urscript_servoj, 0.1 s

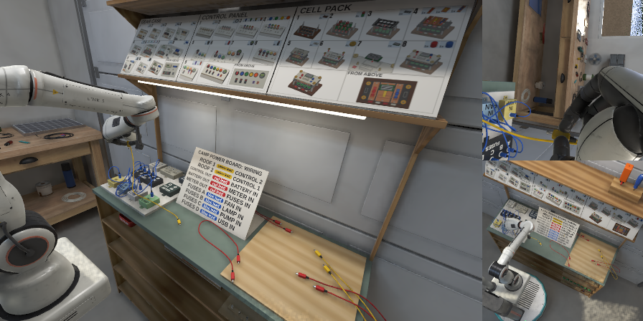R joints 1 -12 119 -93 -92 44, 486 206 323, 59 45 -67, -62 79 -1, 0, tips 24 52 154, 26 79 157, 10 64 89, -14 61 79, -31 60 72. Torso joints 489. Base. Camera -3 -654 662, 78 47 -40, 54 -84 6
servoj([0.0197, -0.2154, 2.0684, -1.6277, -1.5982, 0.7721])
rq_move(255)
set_thumb([0.024, 0.052, 0.154])
set_index([0.026, 0.079, 0.157])
set_middle([0.010, 0.064, 0.089])
set_ring([-0.014, 0.061, 0.079])
set_little([-0.031, 0.060, 0.072])
set_torso([0.489])
set_base([0.000, 0.000, 0.0000])

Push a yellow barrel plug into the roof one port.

servoj([-0.0774, -0.0988, 2.0598, -1.5645, -1.5679, 0.6932])
set_thumb([0.027, 0.067, 0.148])
set_index([0.029, 0.064, 0.148])
